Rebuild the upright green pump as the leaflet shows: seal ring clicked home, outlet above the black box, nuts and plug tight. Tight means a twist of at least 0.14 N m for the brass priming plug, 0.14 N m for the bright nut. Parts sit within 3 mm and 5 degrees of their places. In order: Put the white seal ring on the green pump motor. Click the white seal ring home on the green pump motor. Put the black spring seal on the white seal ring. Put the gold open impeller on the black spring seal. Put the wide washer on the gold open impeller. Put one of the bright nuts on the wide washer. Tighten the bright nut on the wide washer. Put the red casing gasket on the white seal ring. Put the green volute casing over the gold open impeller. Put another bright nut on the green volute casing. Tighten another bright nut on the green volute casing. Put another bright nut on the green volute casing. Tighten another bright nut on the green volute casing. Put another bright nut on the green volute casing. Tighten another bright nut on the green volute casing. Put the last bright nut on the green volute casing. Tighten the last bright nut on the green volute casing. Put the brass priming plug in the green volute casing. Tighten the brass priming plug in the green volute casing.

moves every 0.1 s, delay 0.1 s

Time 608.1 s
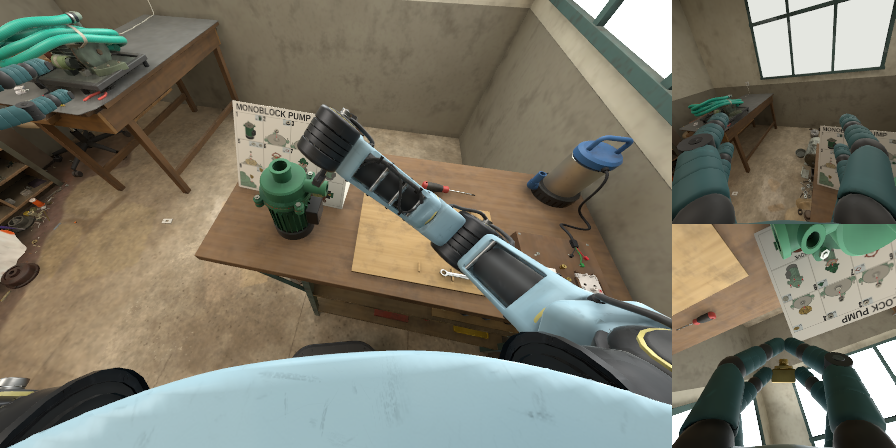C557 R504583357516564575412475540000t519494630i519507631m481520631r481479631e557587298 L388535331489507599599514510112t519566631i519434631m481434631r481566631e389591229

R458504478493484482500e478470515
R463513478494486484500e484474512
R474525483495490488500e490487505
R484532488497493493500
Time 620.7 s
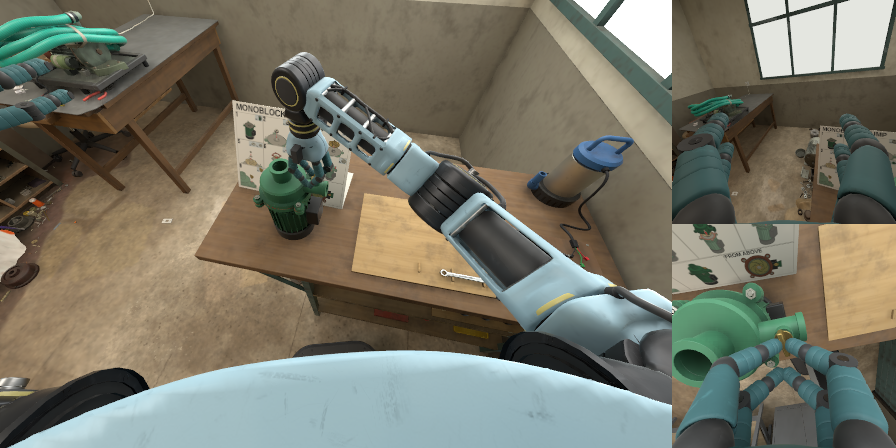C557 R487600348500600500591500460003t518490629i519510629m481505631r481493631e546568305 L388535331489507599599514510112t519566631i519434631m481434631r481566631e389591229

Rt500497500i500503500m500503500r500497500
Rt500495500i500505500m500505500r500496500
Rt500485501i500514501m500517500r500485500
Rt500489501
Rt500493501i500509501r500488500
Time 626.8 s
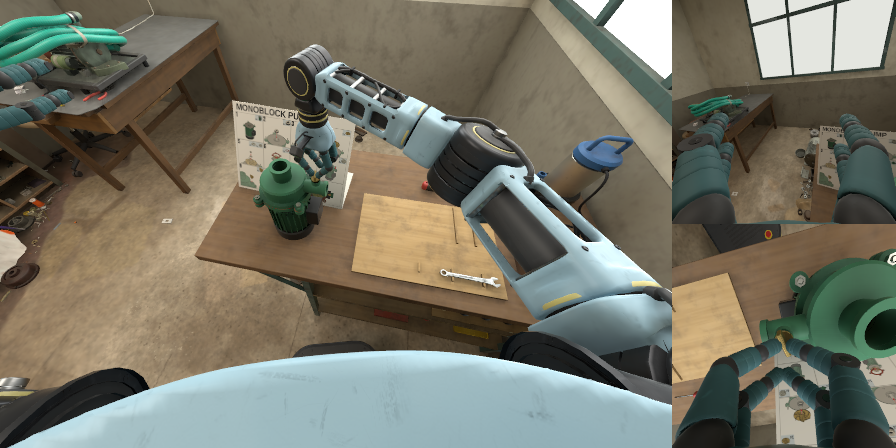C557 R492601356500600500418500558002t518491628i519510628m481504630r481493630e551555309 L388535331489507599599514510112t519566631i519434631m481434631r481566631e389591229

R508499490500571500500i500487494
R506499489500571500500
R504499488500571500500e506507500
R502499488500571500500e506506499
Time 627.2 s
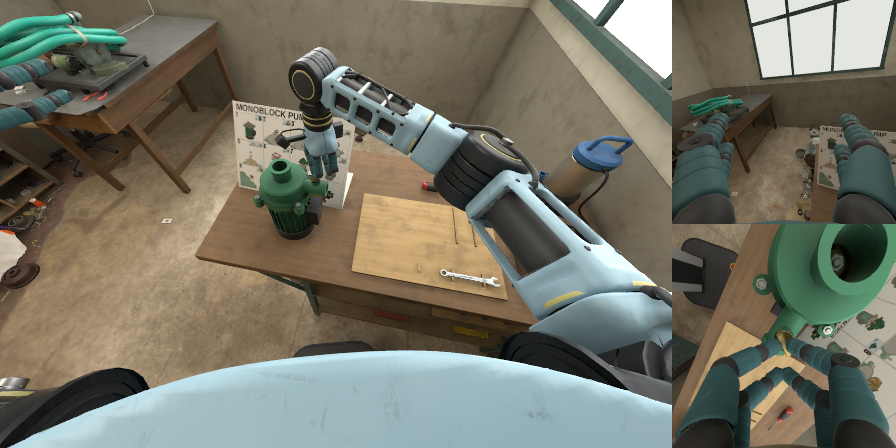C557 R493601353500600500482500598002t518491628i519509628m481504630r481493630e555558309 L388535331489507599599514510112t519566631i519434631m481434631r481566631e389591229

R500499488500570500500
R498499488500570500500
R497499489500567501500
R497499492500549501500
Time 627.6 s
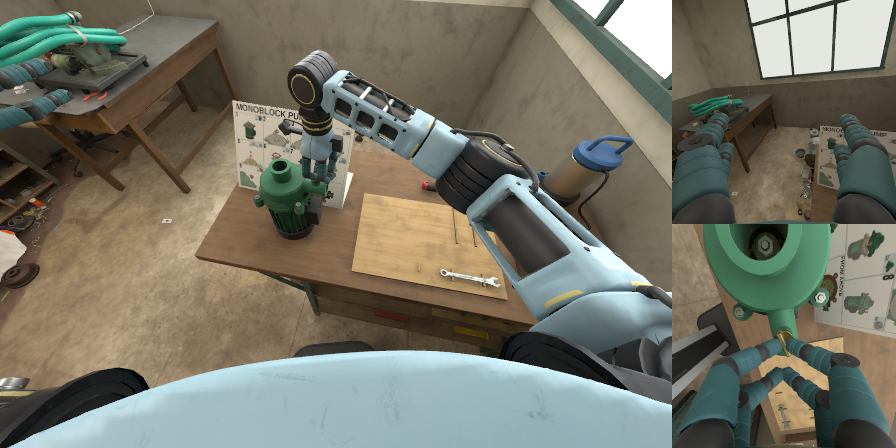C557 R493600350500600500547500588002t518491628i519509628m481504630r481493630e555560309 L388535331489507599599514510112t519566631i519434631m481434631r481566631e389591229

R499499495500529500500
R500499497
Rt500505498i501494497m500485492r500514493
Rt500501500i501499500m500490495r500509496
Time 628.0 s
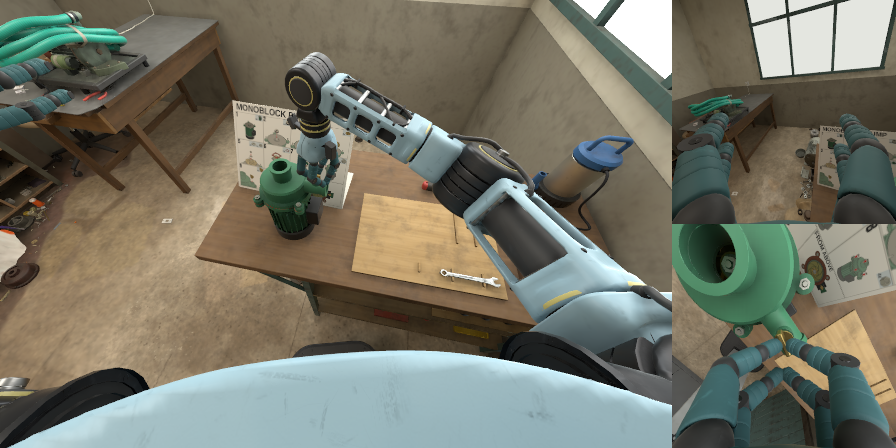C557 R492600349500600500573500568002t518491628i519510628m481504630r481493630e555562308 L388535331489507599599514510112t519566631i519434631m481434631r481566631e389591229

Ri501499500
R501499498500503501500t500502500i501498500
R499499497500521501500i501497499r500510496
R496500495500542500500i501497499
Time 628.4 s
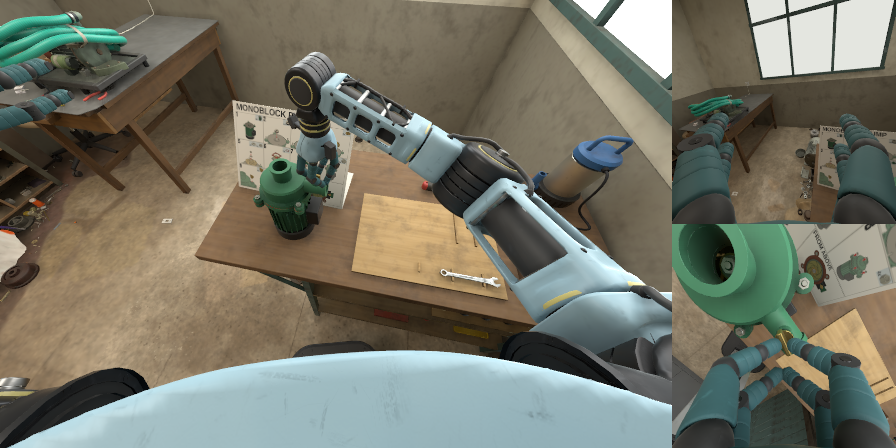C557 R492600349500600500575500566004t518490629i519511629m481504631r481492630e555562308 L388535331489507599599514510112t519566631i519434631m481434631r481566631e389591229

R493500495500558500500t500503499i501496499m500489495e490504498
R491500496500565500500t500504498i501495498m500488494r500512495e488503498
R491500497500563500500t500506498i501493497m500486493r500514494
R492500499500558500500t500507497i501491496m500484491r500516492
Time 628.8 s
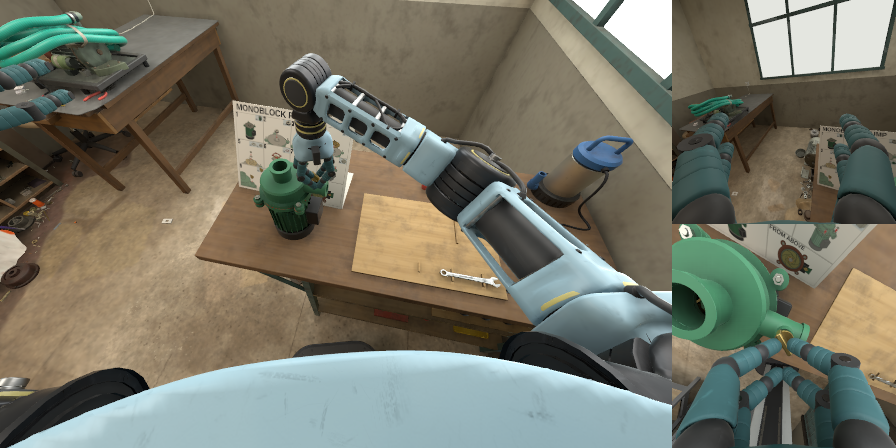C557 R489600348500600500600500504004t518491629i519511629m481504631r481493631e552563308 L388535331489507599599514510112t519566631i519434631m481434631r481566631e389591229

R493499500500549500500t500508497i501488495m500481490r500519491e480514493
R496499500500534500500t500509496i501486494m500479488r500520489e482516492
R499500499t500510495i501485493m500478487r500522488e487514493
Ri501485493
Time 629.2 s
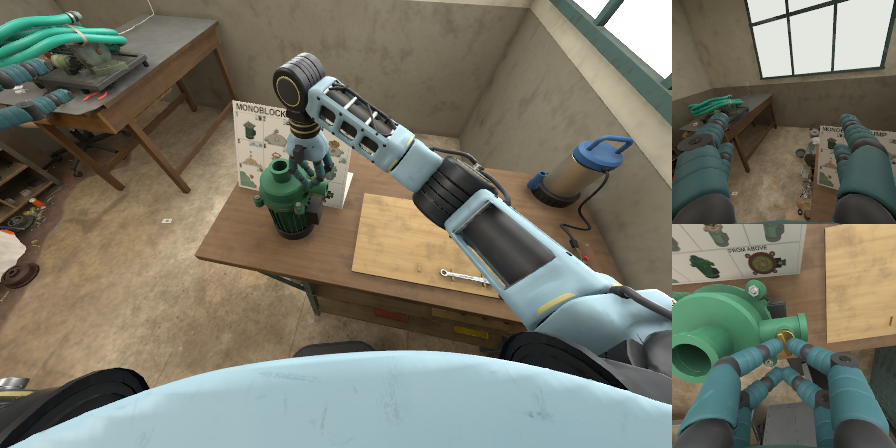C557 R487600348500600499593500464002t518492629i519510629m481504631r481493631e548566306 L388535331489507599599514510112t519566631i519434631m481434631r481566631e389591229

Rt500507497i501490496m500485492r500515493
Rt500501499i500498499m500496498r500503498
Rt500498500i500502500m500502500r500498500
Rt500496500i500504500m500504500r500496500
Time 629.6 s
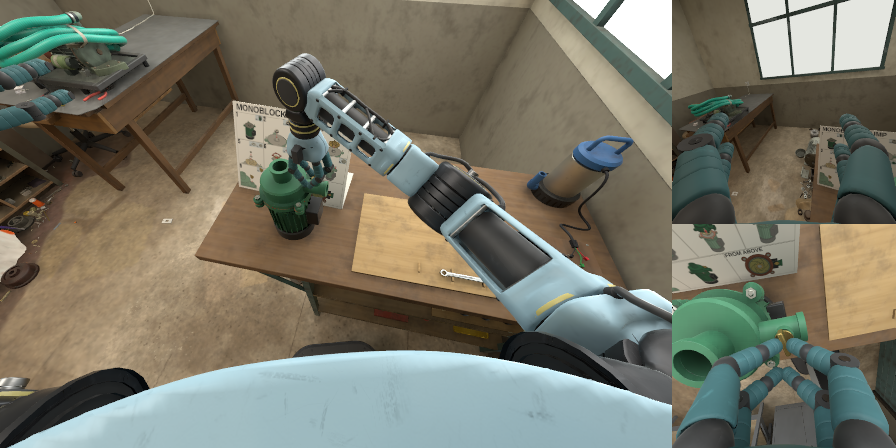C557 R487601348500600499592500460003t518491629i519510629m481504631r481492631e546568305 L388535331489507599599514510112t519566631i519434631m481434631r481566631e389591229

Rt500493501i500507501m500509500r500492500
Rt500485501i500515501m500518500r500486500
R501499499t500489501i500511501
Rt500494501i500506501r500491500
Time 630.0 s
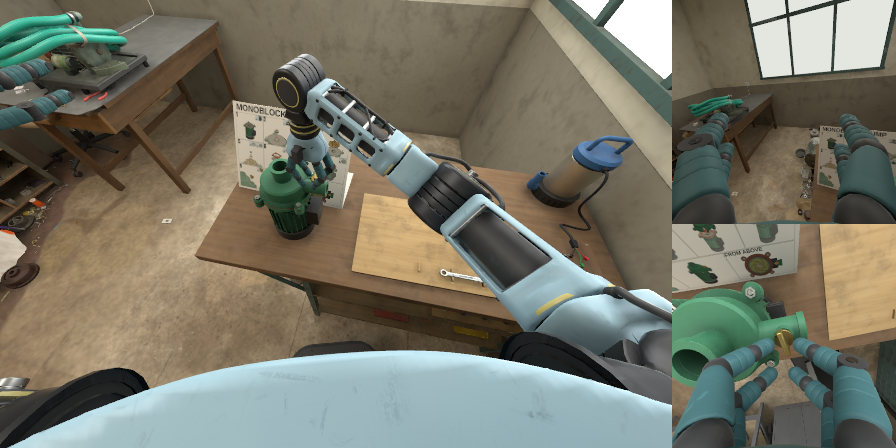C557 R487601348500600499592500460028t518478630i519522630m481519631r481480631e546568305 L388535331489507599599514510112t519566631i519434631m481434631r481566631e389591229

Rt500499501
Ri500500501
hold
R502500498501494500500
R506500498501474500500t500499500
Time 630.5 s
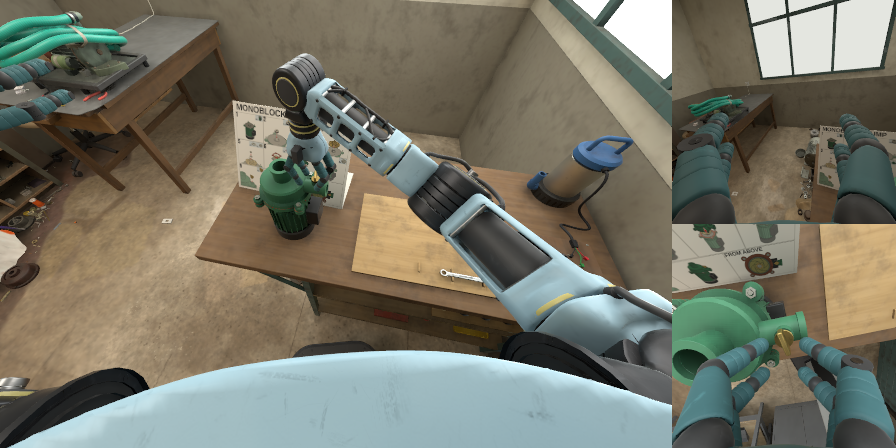C557 R487601348500600500592500460031t518477631i519524631m481524631r481476631e546568305 L388535331489507599599514510112t519566631i519434631m481434631r481566631e389591229

R509499498500454500500
R511499498500440500500e515491506
R512499500500433500500e520480509
R512499502500431500500e520477509
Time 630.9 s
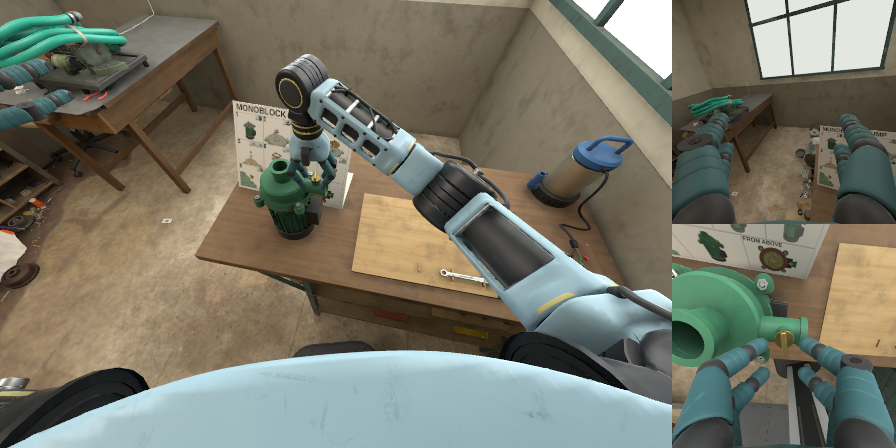C557 R489601348500600500600500506031t518476631i519524631m481524631r481476631e551566307 L388535331489507599599514510112t519566631i519434631m481434631r481566631e389591229

R512499504499430500500e516480506
R511499505499430500500e510486504
R509499507499430500500e506489502
R507500508500430501500e503489503
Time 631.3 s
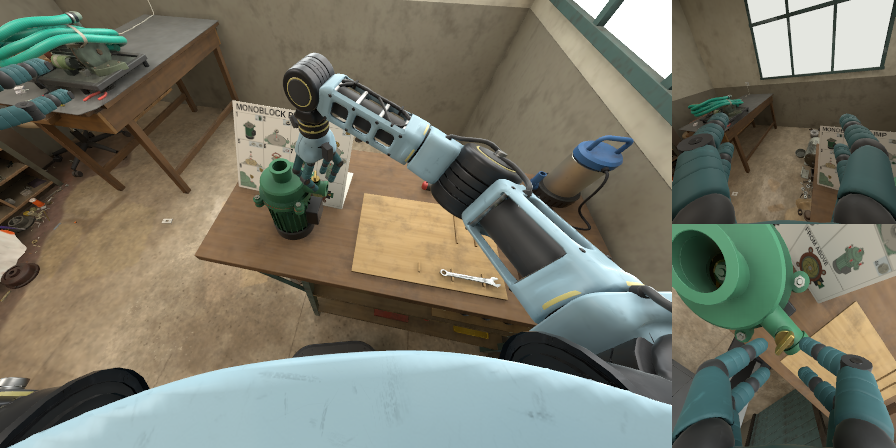C557 R492600349500600500574500567031t518476631i519524631m481524631r481476631e555562308 L388535331489507599599514510112t519566631i519434631m481434631r481566631e389591229

R505499510500430501500e500489502
R503499510500430500500
R501499510500430500500
R499499510500429500500
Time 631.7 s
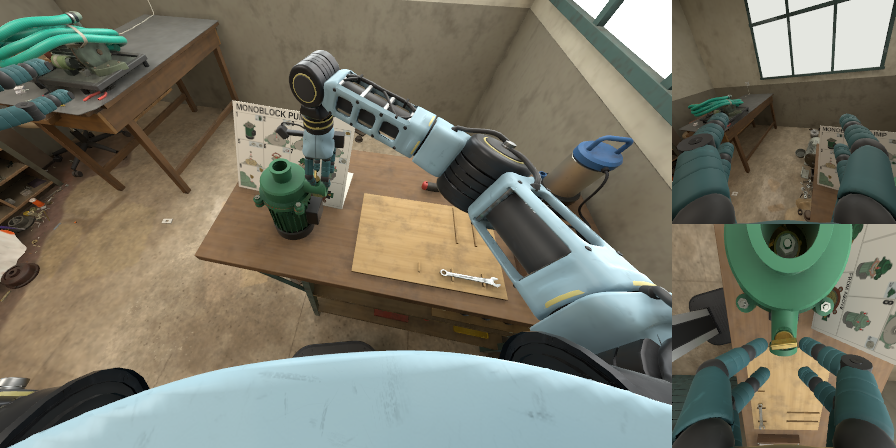C557 R493601352500600500508500600031t518476631i519524631m481524631r481476631e555558309 L388535331489507599599514510112t519566631i519434631m481434631r481566631e389591229

R497499509500429501500
R495499508500429501500
R493499506500430500500
R492499505501430500500
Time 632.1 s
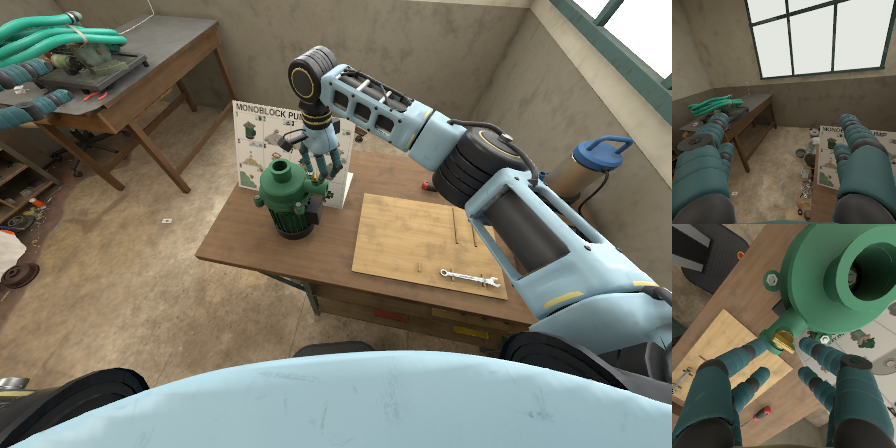C557 R492600356500600499436500577031t518476631i519524631m481524631r481476631e553556309 L388535331489507599599514510112t519566631i519434631m481434631r481566631e389591229

R491499503501430500500
R490499501501429501500e487491499
R490500499500429500500
R490500497500429500500
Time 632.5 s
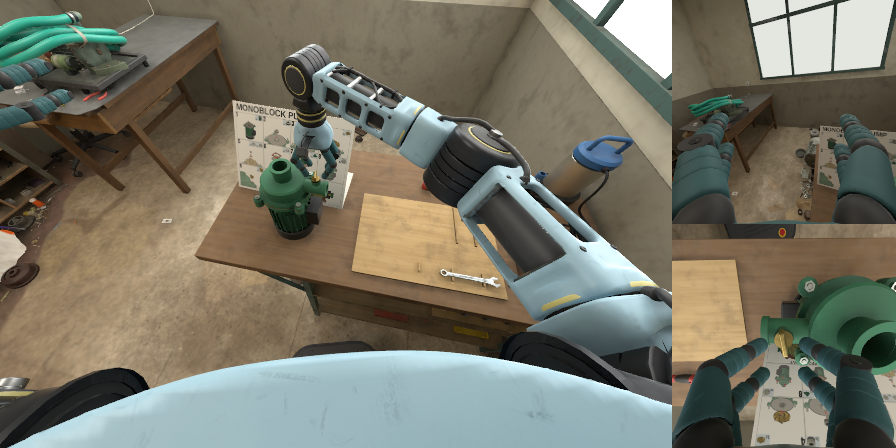C557 R489601357500600500400500501031t518476631i519524631m481524631r481476631e547553308 L388535331489507599599514510112t519566631i519434631m481434631r481566631e389591229

R491499495500430500500
R492499493501430500500
R493499491500430501500
R495499489500430501500
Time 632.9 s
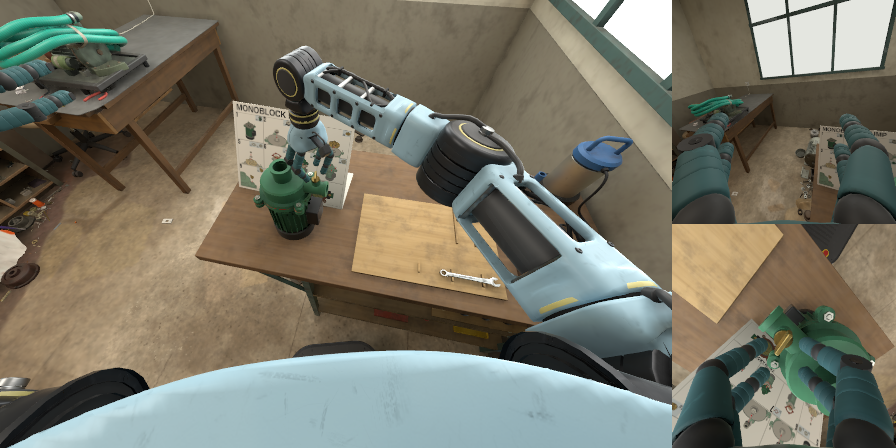C557 R486601356500600500427500431031t518476631i519524631m481524631r481476631e545553308 L388536331489507599599514510112t519566631i519434631m481434631r481566631e389591229

R497499488500430500500e502498501
R499499487500429500500e506497501
R501499488500429500500
R503500487500429500500
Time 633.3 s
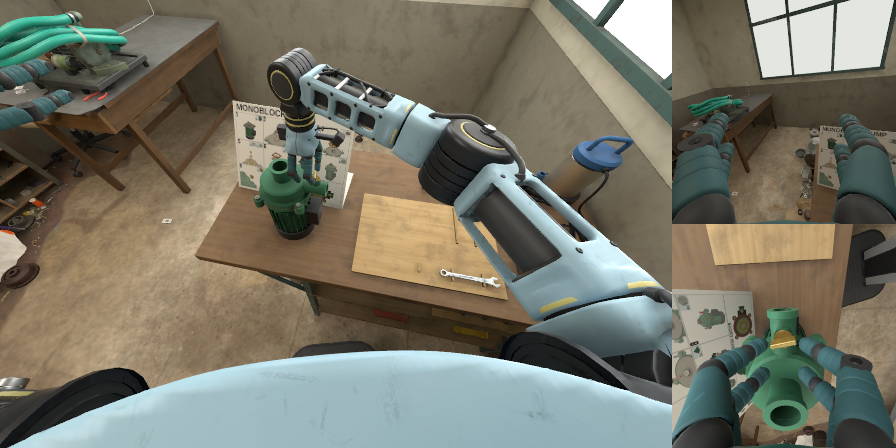C557 R484600353500600500495500400031t518476631i519524631m481524631r481476631e547552308 L388535331489507599599514510112t519566631i519434631m481434631r481566631e389591229

R505500489500436500500t500505500i500495500m500495500r500505500
R505500492500456500500
R503500495500476500500t500505500i500495500m500495500
Rt500505500i500495500m500495500r500505500
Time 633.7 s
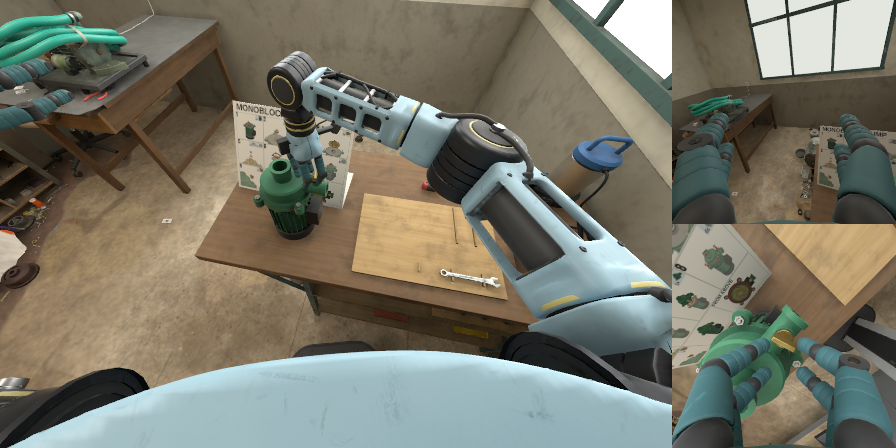C557 R485601350500600500552500415025t518479631i519521631m481521631r481479631e549553309 L388535331489507599599514510112t519566631i519434631m481434631r481566631e389591229

Rt500505500i500495500m500495500r500505500
R501499499t500505500i500495500m500495500r500505500
R501499500500506500500t501505500i500499500m500495500r500505500
R499499503500525500500t501505500m500495500r500505500
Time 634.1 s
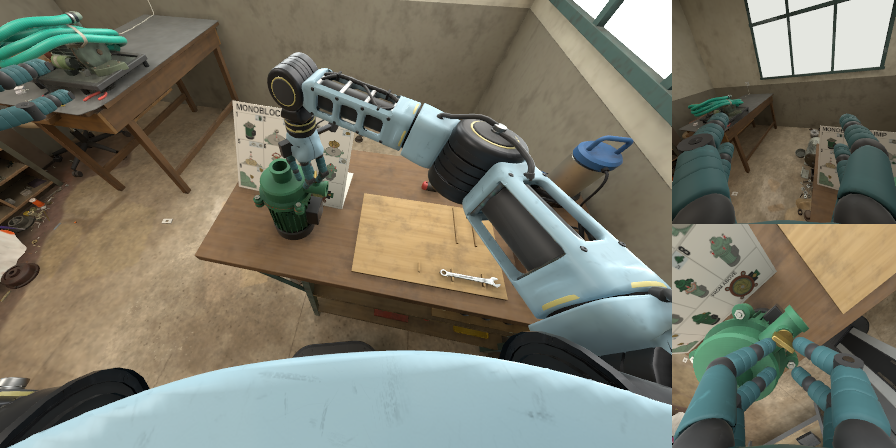C557 R485601350500600500559500419015t518485631i519516632m481515631r481485631e550553309 L388535331489507599599514510112t519566631i519434631m481434631r481566631e389591229

R498499506500545500500t501500500i500500499m500495500r500505500
R499500508500560500500t500499499m500495500r500505500e489498498
R500500509500567500500m500495500r500505500e490498497
R502499510500570500500m500495500r500505500e491497497
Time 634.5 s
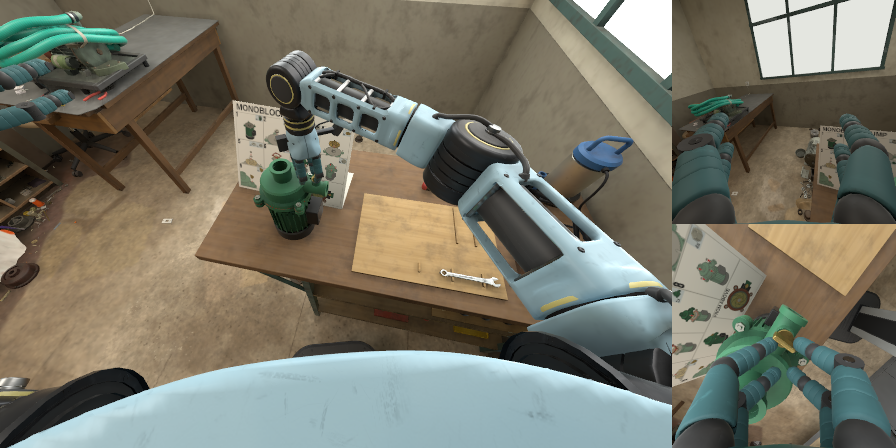C557 R484601352500600500517500401016t519485631i519517631m481509631r481490631e547552308 L388535331489507599599514510112t519566631i519434631m481434631r481566631e389591229

R504499510501570500500m500496500r500505500
R506499509501570500500t500505499i500493498m500494497r500505497
R508499508501570500500t500510496i500484494m500486492r500513492
R509499506500571500500t500515493i500477489m500479487r500520487
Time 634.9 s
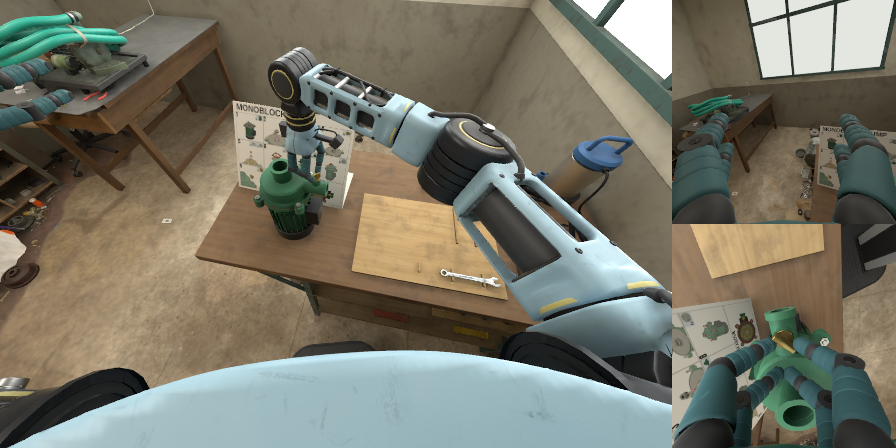C557 R485601355500600500444500417013t518486631i519516631m481506631r481493631e545552308 L388535331489507599599514510112t519566631i519434631m481434631r481566631e389591229

R511500505500571500500t500513494i500481491
R512499503500571500500r500520489e505503501
R512499501500570500500i500486494e509502501
R512499499500570500500e511502501
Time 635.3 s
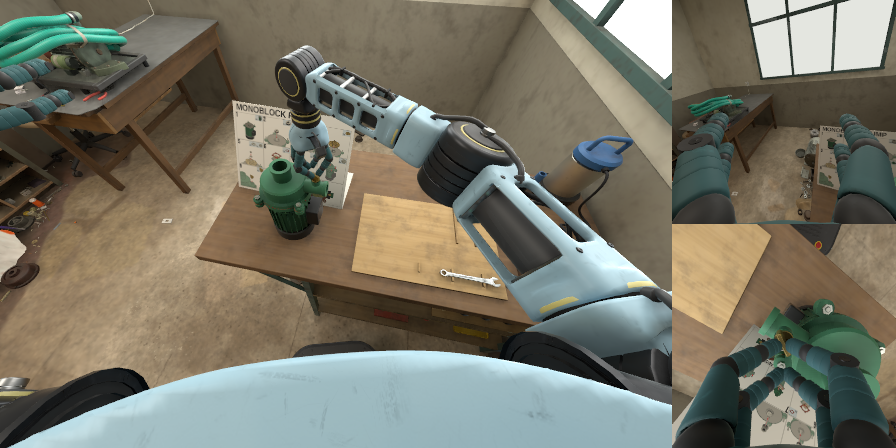C557 R488601357500600500402500480002t518491629i519509628m481505630r481494630e547554308 L388535331489507599599514510112t519566631i519434631m481434631r481566631e389591229

R512499497500570500500
R512499494500571500500
R511499492500571500500
R510499491500571500500
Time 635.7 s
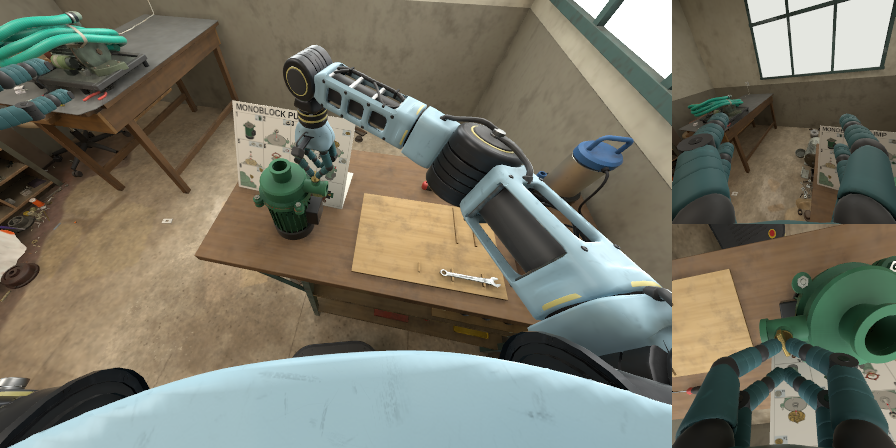C557 R491601357500600500415500553002t518491629i519509629m481505630r481494630e551555309 L388535331489507599599514510112t519566631i519434631m481434631r481566631e389591229

R508499489500571500500e512507500
R506499488500571500500
R504499488500570500500
R502499488500570500500i500485493m500480489
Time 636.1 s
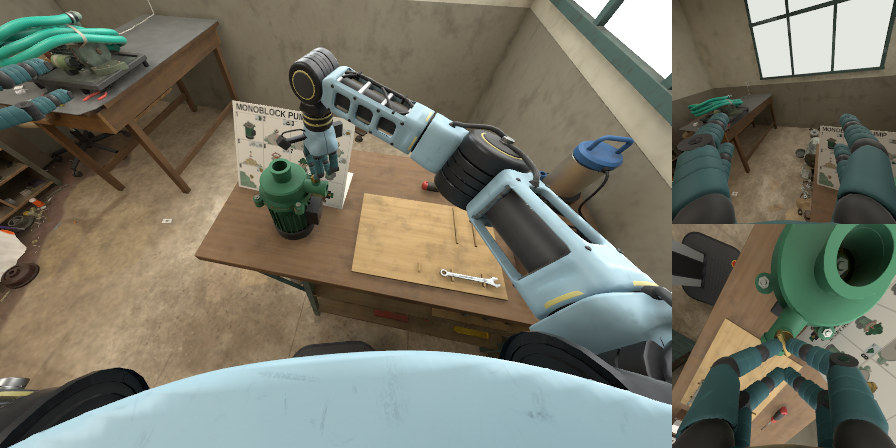C557 R493601354500600500467500594002t518491629i519509629m481505630r481494630e554557309 L388535331489507599599514510112t519566631i519434631m481434631r481566631e389591229

R499500487500570500500
R497499488500571500500
R496499489500565500500e497507498
R497499493500545500500e498504498
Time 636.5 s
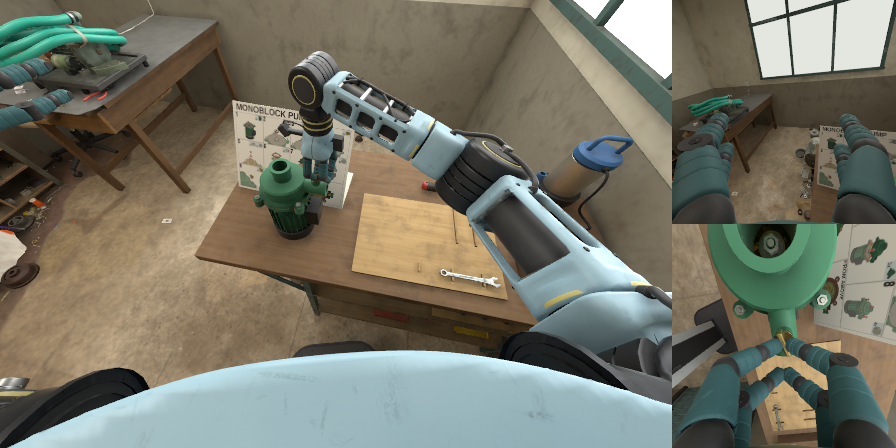C557 R493601351500600500542500591002t518491629i519509629m481505630r481494630e555561308 L388535331489507599599514510112t519566631i519434631m481434631r481566631e389591229

R499499495500525500500e499499500
Re499499500
R501499498t500507498i499489495m500484492r500516492
Rt500503500i499495498m500490495r500510496
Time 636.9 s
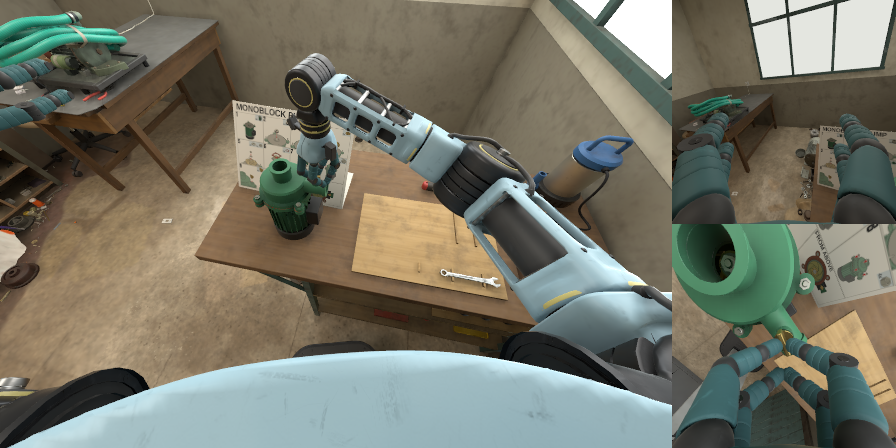C557 R492601349500600500573500568002t518491629i519509629m481505630r481494630e555561308 L388535331489507599599514510112t519566631i519434631m481434631r481566631e389591229

Rt500502500i499497499m500492496r500509497
R501500498500506501500r500509496
R498500496500525501500t500504499i499495498m500490496r500510496
R495500495500545500500i499494498
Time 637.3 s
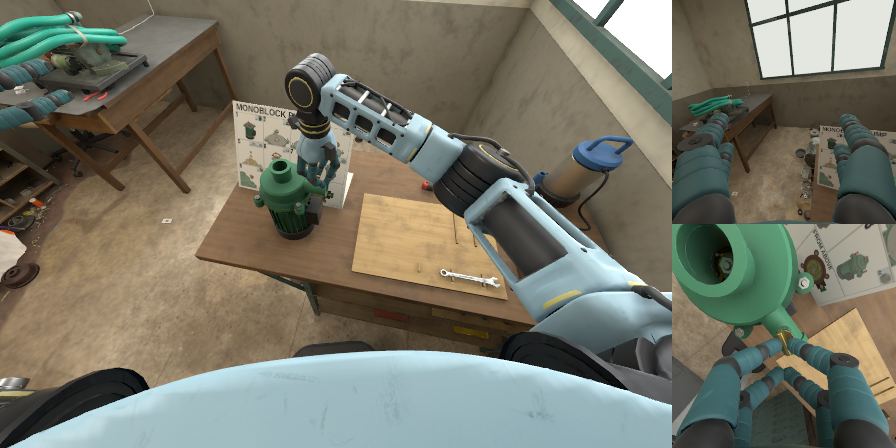C557 R492601349500600500579500562003t518491630i519511630m481505631r481494631e555562308 L388535331489507599599514510112t519566631i519434631m481434631r481566631e389591229

R492500495500560500500i499494498
R491500496500565500500t501505498i499492497m500488494r500512494
R491500498500562500500t501506497i499490496m500486493r500514493e487502498
R492500499500556500500t500508496i499488494m500484491r500517491e488503497
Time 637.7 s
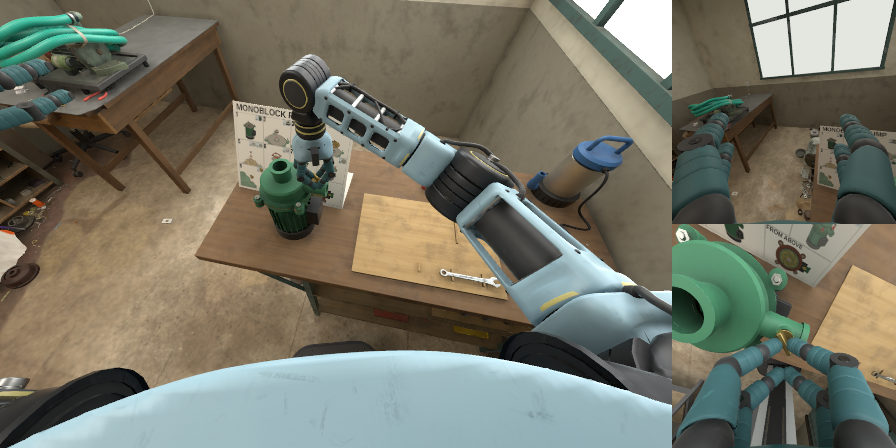C557 R489601348500600500600500509003t519491630i519510630m481505631r481494631e552564308 L388535331489507599599514510112t519566631i519434631m481434631r481566631e389591229

R494500500500546500500t500509496i499485493m500481490r500519490e481514493
R497500500500531500500t500510495i499483492m500479488r500521488e483517492
R499500499500517500500t500511495r500522488
Ri499483492m500478488
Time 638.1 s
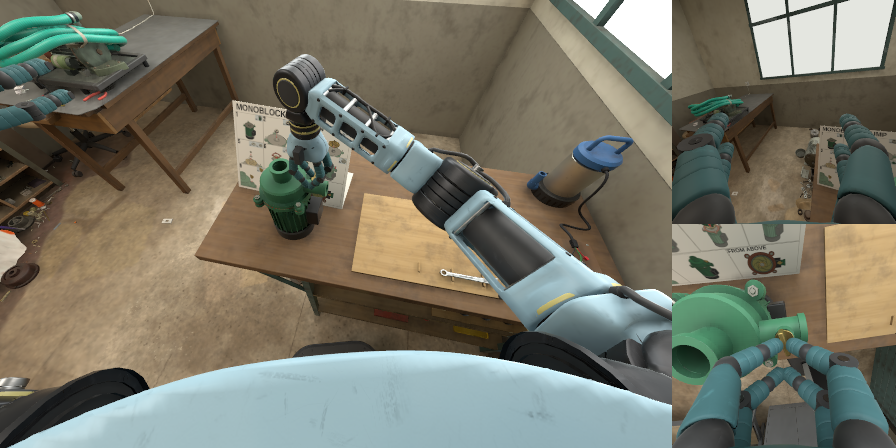C557 R487601348500600499592500461001t519492629i519509629m481505631r481494631e547568306 L388535331489507599599514510112t519566631i519434631m481434631r481566631e389591229

Rt500507497i500490495m500486493r500513493
Rt500501499i500498499m500498499r500502499
Rt500498500i500502500m500502500r500498500
Rt500496500i500504500m500504500r500496500
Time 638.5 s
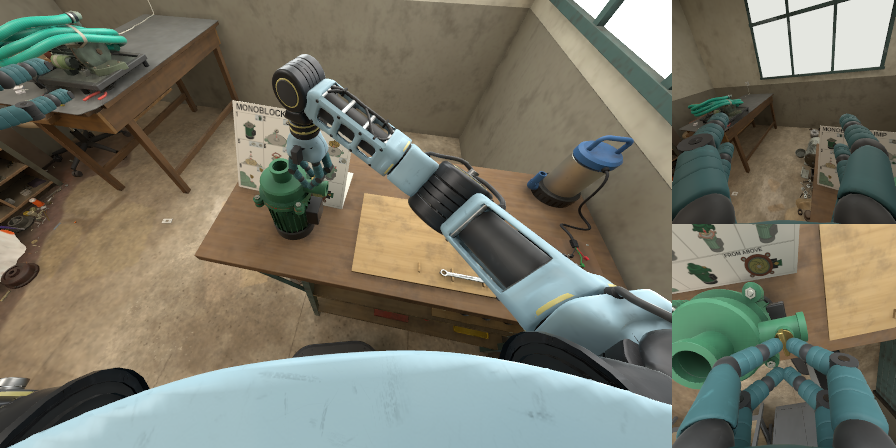C557 R487601348500600500591500459003t518491629i519510629m481506631r481493631e547568305 L388535331489507599599514510112t519566631i519434631m481434631r481566631e389591229

Rt500492501i500508501m500511500r500489500
Rt500485501i500516501m500516500r500485500
Rt500489501i500510501m500514500r500487500
hold
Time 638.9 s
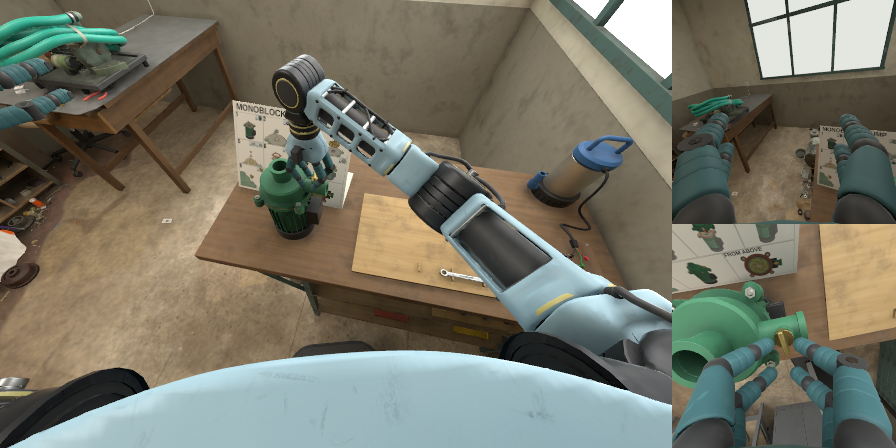C557 R487601348500600500591500460029t518477631i519523631m481520631r481480631e547568305 L388535331489507599599514510112t519566631i519434631m481434631r481566631e389591229

Rr500496500
Rm500502500
hold
R503499499500491500500
R506499498500472500500
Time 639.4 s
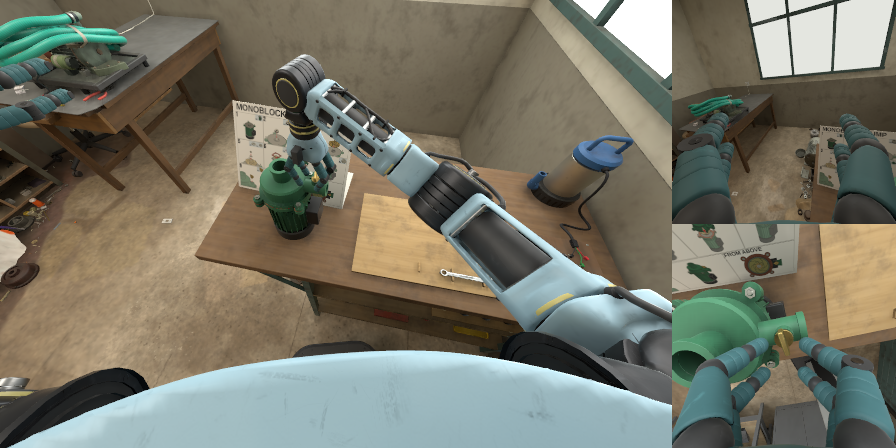C557 R487601348500600500592500460031t518476631i519523631m481524631r481477631e547568305 L388535331489507599599514510112t519566631i519434631m481434631r481566631e389591229

R509499498500453500500
R511499498501439500500e515492505
R512499500500433500500e517487506
R512499502500431500500e517485506
